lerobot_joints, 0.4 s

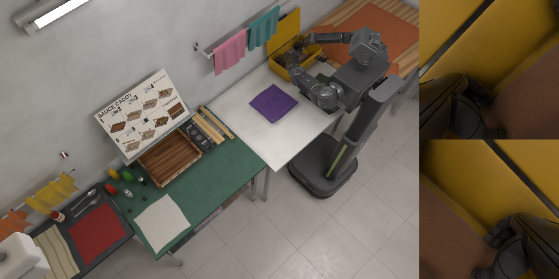R joints 55 40 -74 70 43 -45 43, 628 -259 29, -3 0 -100, 100 0 -3, 41, tips 13 13 104, 18 66 105, 3 66 105, -11 67 102, -23 68 92. L joints 64 -13 -91 32 37 -51 65, 629 -86 29, -2 0 -100, -100 1 2, 41, tips 13 -12 105, 18 -66 106, 3 -66 105, -10 -67 102, -23 -68 92. Torso joints 780. Base. Camera -367 1197 1821, 42 -24 -87, -64 -76 -10
{"right_j1.pos": 54.7, "right_j2.pos": 39.7, "right_j3.pos": -74.1, "right_j4.pos": 70.1, "right_j5.pos": 42.9, "right_j6.pos": -45.1, "right_j7.pos": 42.7, "right_grip.pos": 50, "right_thumb_x.pos": 12.6, "right_thumb_y.pos": 12.7, "right_thumb_z.pos": 104.3, "right_index_x.pos": 18.1, "right_index_y.pos": 66.3, "right_index_z.pos": 105.1, "right_middle_x.pos": 3.4, "right_middle_y.pos": 65.6, "right_middle_z.pos": 105.2, "right_ring_x.pos": -10.8, "right_ring_y.pos": 67.2, "right_ring_z.pos": 102.5, "right_little_x.pos": -23.0, "right_little_y.pos": 68.2, "right_little_z.pos": 91.5, "left_j1.pos": 63.7, "left_j2.pos": -13.0, "left_j3.pos": -90.9, "left_j4.pos": 31.8, "left_j5.pos": 37.4, "left_j6.pos": -50.6, "left_j7.pos": 64.9, "left_grip.pos": 51, "left_thumb_x.pos": 12.5, "left_thumb_y.pos": -12.4, "left_thumb_z.pos": 104.7, "left_index_x.pos": 17.7, "left_index_y.pos": -66.1, "left_index_z.pos": 105.7, "left_middle_x.pos": 3.4, "left_middle_y.pos": -65.6, "left_middle_z.pos": 105.2, "left_ring_x.pos": -10.3, "left_ring_y.pos": -66.9, "left_ring_z.pos": 102.0, "left_little_x.pos": -23.2, "left_little_y.pos": -68.3, "left_little_z.pos": 91.8, "t1.pos": 780.1, "forward.pos": 0.0, "left.pos": 0.0, "turn_left.pos": 0.0}

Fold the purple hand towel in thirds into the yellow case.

{"right_j1.pos": 54.9, "right_j2.pos": 39.4, "right_j3.pos": -74.2, "right_j4.pos": 69.5, "right_j5.pos": 43.5, "right_j6.pos": -45.1, "right_j7.pos": 42.1, "right_grip.pos": 52, "right_thumb_x.pos": 12.7, "right_thumb_y.pos": 11.8, "right_thumb_z.pos": 104.7, "right_index_x.pos": 18.1, "right_index_y.pos": 66.3, "right_index_z.pos": 105.1, "right_middle_x.pos": 3.4, "right_middle_y.pos": 68.1, "right_middle_z.pos": 105.2, "right_ring_x.pos": -10.8, "right_ring_y.pos": 67.2, "right_ring_z.pos": 102.4, "right_little_x.pos": -22.9, "right_little_y.pos": 68.3, "right_little_z.pos": 91.5, "left_j1.pos": 63.8, "left_j2.pos": -13.6, "left_j3.pos": -90.2, "left_j4.pos": 30.1, "left_j5.pos": 38.6, "left_j6.pos": -50.1, "left_j7.pos": 63.2, "left_grip.pos": 53, "left_thumb_x.pos": 12.6, "left_thumb_y.pos": -11.8, "left_thumb_z.pos": 103.8, "left_index_x.pos": 17.7, "left_index_y.pos": -66.0, "left_index_z.pos": 105.7, "left_middle_x.pos": 3.4, "left_middle_y.pos": -70.0, "left_middle_z.pos": 105.2, "left_ring_x.pos": -10.2, "left_ring_y.pos": -66.9, "left_ring_z.pos": 102.0, "left_little_x.pos": -23.1, "left_little_y.pos": -68.9, "left_little_z.pos": 91.8, "t1.pos": 780.0, "forward.pos": 0.0, "left.pos": 0.0, "turn_left.pos": 0.0}
